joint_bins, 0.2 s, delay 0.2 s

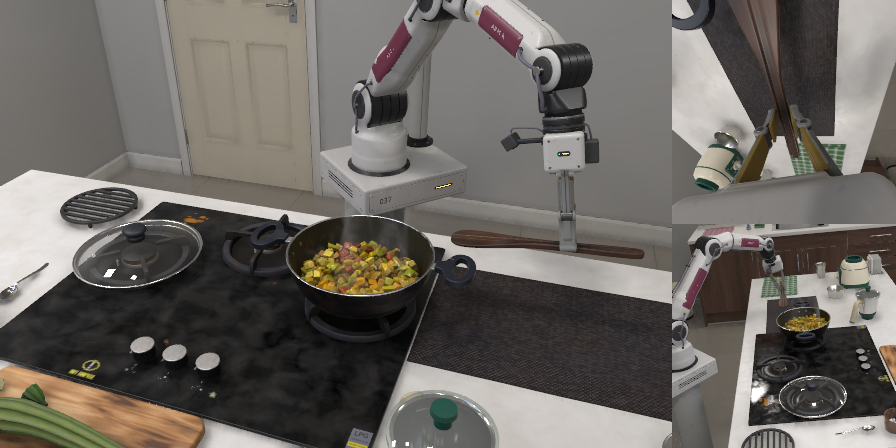R joints 1 36 71 -2 55 -45, 701 -15 156, 31 -3 -95, -67 71 -24, 21. Camera 1316 -719 690, -79 36 -50, 42 91 -2

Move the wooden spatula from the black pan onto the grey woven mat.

126 144 121 129 128 130 0
